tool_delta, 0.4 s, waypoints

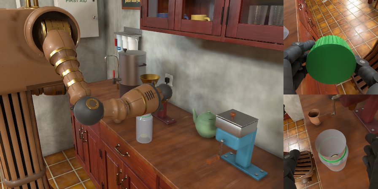R 31 484 1106, -27 60 75, 96 7 29, 118, tips 0 -67 147, 23 69 148, 0 69 148, -23 69 147. L -347 598 1282, 36 50 -79, -92 34 -20, 69, tips 0 44 145, 23 -36 147, 0 -43 147, -23 -37 147. Camera 704, 0 36 93, 100 -1 0

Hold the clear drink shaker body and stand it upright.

R429504507502531498502t500497499i500501499m500501499r500501499 L499499500500500500485t500470494i500517497m500517498r500517497
